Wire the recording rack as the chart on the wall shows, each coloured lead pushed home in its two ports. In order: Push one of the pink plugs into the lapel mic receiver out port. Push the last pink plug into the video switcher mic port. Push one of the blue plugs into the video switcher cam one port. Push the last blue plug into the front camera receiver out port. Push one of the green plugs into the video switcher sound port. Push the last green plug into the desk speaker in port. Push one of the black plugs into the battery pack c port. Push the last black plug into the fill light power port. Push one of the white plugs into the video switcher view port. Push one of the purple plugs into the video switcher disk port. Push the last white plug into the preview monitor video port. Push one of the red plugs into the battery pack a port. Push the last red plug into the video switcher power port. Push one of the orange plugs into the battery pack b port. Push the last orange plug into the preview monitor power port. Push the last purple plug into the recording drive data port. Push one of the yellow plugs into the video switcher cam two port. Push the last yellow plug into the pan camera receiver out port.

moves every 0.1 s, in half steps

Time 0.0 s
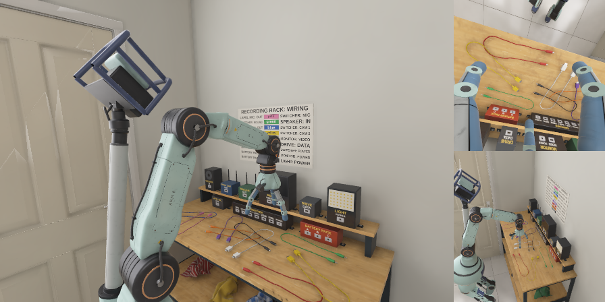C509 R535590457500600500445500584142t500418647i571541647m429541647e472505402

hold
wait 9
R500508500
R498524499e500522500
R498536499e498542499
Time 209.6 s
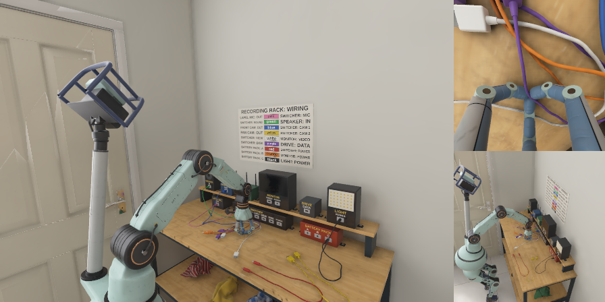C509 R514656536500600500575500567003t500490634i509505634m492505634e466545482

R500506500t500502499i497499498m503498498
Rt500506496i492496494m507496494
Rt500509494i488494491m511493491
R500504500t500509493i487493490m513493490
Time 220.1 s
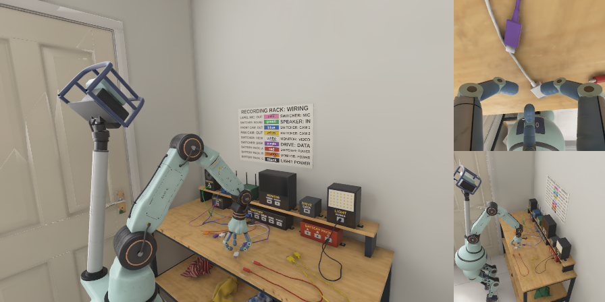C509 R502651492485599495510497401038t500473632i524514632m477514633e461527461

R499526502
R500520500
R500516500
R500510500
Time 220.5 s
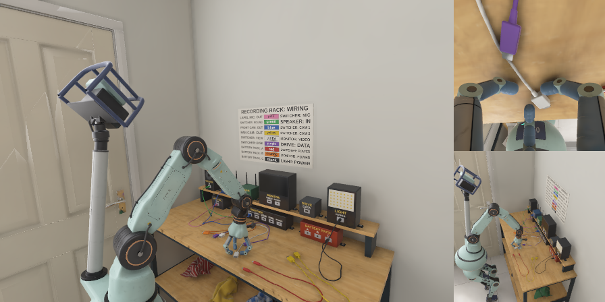C509 R502656492485599496510497401038t500473632i523514632m477514633e463529463

hold
Ri501500502
hold
Rt500506500i498498502m504497500
Rt500505500i497498501
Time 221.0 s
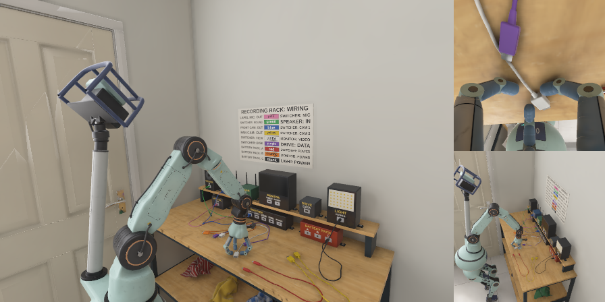C509 R502656492486599496510497401034t500476632i522513632m478512633e463529463

Rt500504500m504498500
Rt500503500i497498501m504498500
Ri497498501m504498500
Rt500503500i497498501m504498500
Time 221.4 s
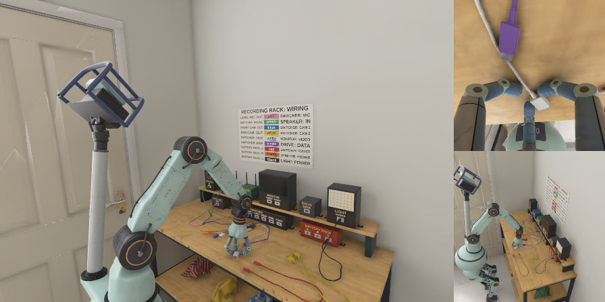C509 R502656492486599496510497401026t500480633i519511632m482510633e463529463

Rt500503500i501500501m500501500
Rt500504500i502501501m499501500
Rt500504500
Rt500504500
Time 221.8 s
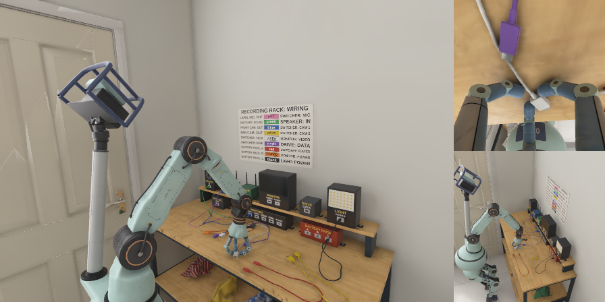C509 R502656492486599496510497401024t500484633i519511632m482510633e463529463

Rt500504500
Rt500504500
Rt500504500
Rt500504500
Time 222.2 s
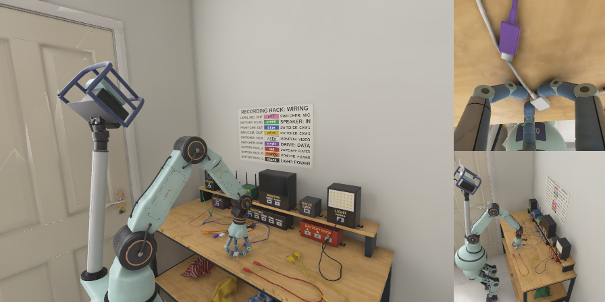C509 R502656492486599496510497401020t500489633i519511631m481511633e463529463

Rt500504500
Rt500504500
Rt500505500
Rt500504500
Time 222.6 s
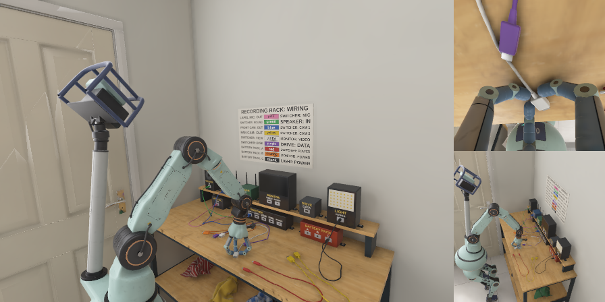C509 R502656492486599496510497401017t500494633i519511631m481511633e463529463

Rt500505500
Rm501500499
Rt500503498i496498499m506497497
Rt500505495i492495496m510494494
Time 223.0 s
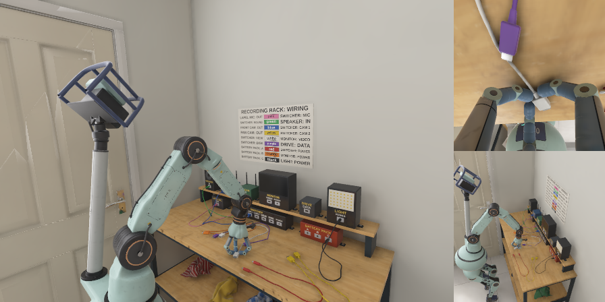C509 R502656492486599496510497401011t500499632i518511631m484509631e463529463

R498500499t500506494i489493494m512493493
R500488500t500506496
R500472500t500503499i495497498m504498499
R500456500
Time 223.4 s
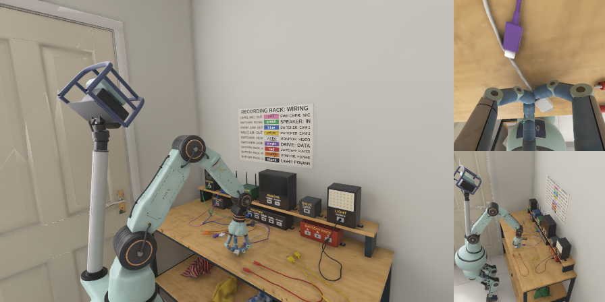C509 R502652492485599496510497401005t500501630i516508630m489506630e462528462

R500450500
R500466500t500503498i494497497m504498498
hold
Rt500504498
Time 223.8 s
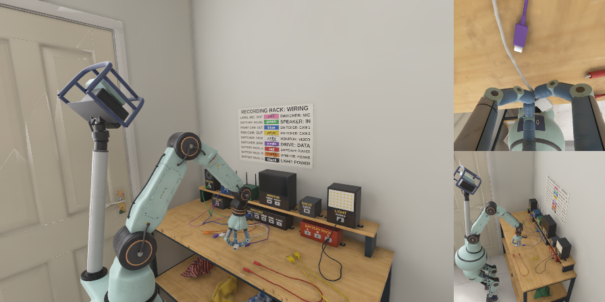C509 R502646492485599496510497401005t500501630i515508631m489506630e458525459

hold
Rm505498498
R500502500
R500518500
R500534500m505497497
